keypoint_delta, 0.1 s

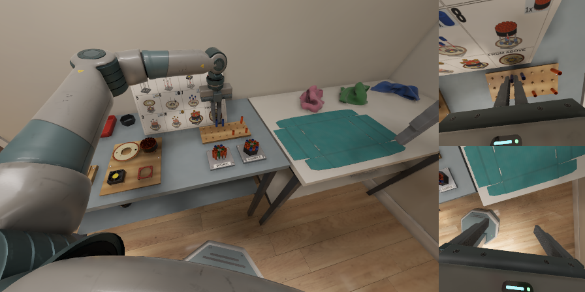R 498 247 225, 0 100 0, 98 0 -19, 128. L -15 449 561, 0 100 0, 97 0 23, 11. Base. Head 11 49. Camera 511, 0 75 66, 100 0 0

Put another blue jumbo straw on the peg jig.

R500500500500500500500500500 L500473498496500499505500501 B500500500
